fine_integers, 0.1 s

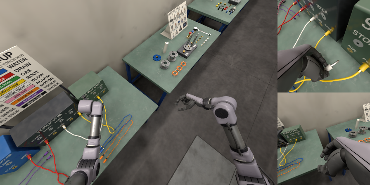R 419 -244 278, -28 63 -72, 95 26 -14, 23, tips 15 28 124, 22 66 125, 5 66 125, -11 40 66, -27 37 59. L 447 331 91, 42 -30 -86, 53 -69 50, 9, tips 15 -33 125, 21 -59 126, 5 -55 126, -12 -43 56, -28 -40 51. Base. Head 0 64. Camera 222 0 873, 44 0 -90, 0 -100 0
41941,-24405,27802,-15236,-18871,-4435,2272,1515,2792,12430,2213,6565,12521,500,6563,12540,-1129,4001,6624,-2696,3721,5925,44693,33130,9114,25032,9053,4240,853,1453,-3307,12489,2145,-5855,12568,500,-5465,12615,-1178,-4297,5581,-2769,-3985,5054,0,0,0,3,11159

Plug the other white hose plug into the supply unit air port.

41927,-24401,27799,-15231,-18867,-4433,2238,1515,2823,12431,2203,6562,12522,500,6600,12533,-1133,4000,6633,-2703,3738,5891,46140,34012,6711,24481,10761,4501,0,1698,-5090,11905,2051,-4970,12265,500,-4505,12127,-1159,-4222,5557,-2743,-3975,5082,-15,14,1,15,11158
